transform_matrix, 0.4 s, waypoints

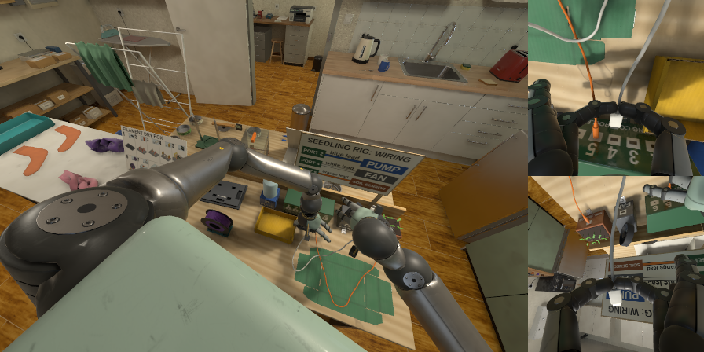R 507 -107 316, 69 -12 -71, 7 99 -11, 0, tips 0 -13 129, 23 87 141, 0 5 131, -23 87 140. L 490 41 59, 3 -14 -99, -23 96 -14, 0, tips 0 13 128, 23 -93 137, 0 -5 130, -23 -94 136. Base. Camera 120 40 837, 53 34 -78, 53 -85 0
right matrix: -0.717 0.068 0.694 0.507 -0.025 0.992 -0.123 -0.107 -0.697 -0.105 -0.709 0.316; gripper: 0.000; thumb: 0.000 -0.013 0.129; index: 0.023 0.087 0.141; middle: 0.000 0.005 0.131; ring: -0.023 0.087 0.140
left matrix: -0.973 -0.229 0.028 0.490 -0.231 0.963 -0.136 0.041 0.004 -0.139 -0.990 0.059; gripper: 0.000; thumb: 0.000 0.013 0.128; index: 0.023 -0.093 0.137; middle: 0.000 -0.005 0.130; ring: -0.023 -0.094 0.136
base: 0.000 0.000 0.000

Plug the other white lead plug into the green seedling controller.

right matrix: -0.716 0.068 0.695 0.507 -0.026 0.992 -0.124 -0.107 -0.698 -0.107 -0.708 0.316; thumb: 0.000 -0.008 0.127; middle: 0.000 -0.001 0.127
left matrix: -0.973 -0.229 0.034 0.516 -0.231 0.968 -0.094 0.048 -0.012 -0.100 -0.995 0.054; thumb: 0.000 0.010 0.127; middle: 0.000 0.000 0.127
